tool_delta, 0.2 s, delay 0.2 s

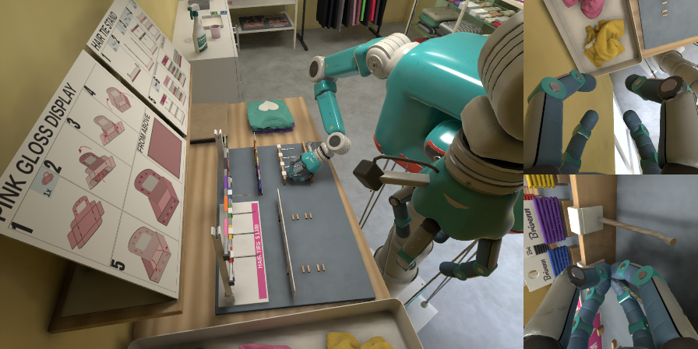R 88 818 776, -75 66 -7, 52 53 -67, 1, tips 0 -7 123, 7 0 123, 0 8 123, -7 0 123. L 180 309 176, 0 100 0, -57 0 82, 42, tips 0 28 123, 28 0 123, 0 -28 123, -28 0 123. Base. Camera 861, -2 72 69, 100 3 0

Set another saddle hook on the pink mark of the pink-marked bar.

R494493492507493500499t500505497i490500495m500491495r508500496 L500500500500500500499i501500500m500499500r499500500 B500500500
